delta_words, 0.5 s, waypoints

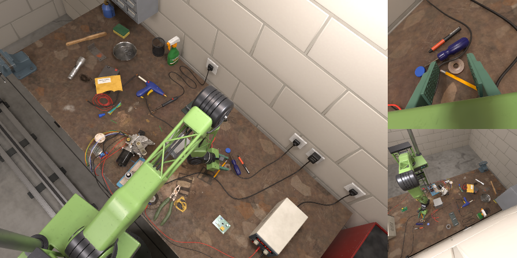R 353 1611 550, 80 60 1, 1 0 -100, 54. Base. Camera 1675, 9 90 42, 99 -10 0

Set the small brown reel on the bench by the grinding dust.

R right 21 down 51 near 1 cw 3 B500500500
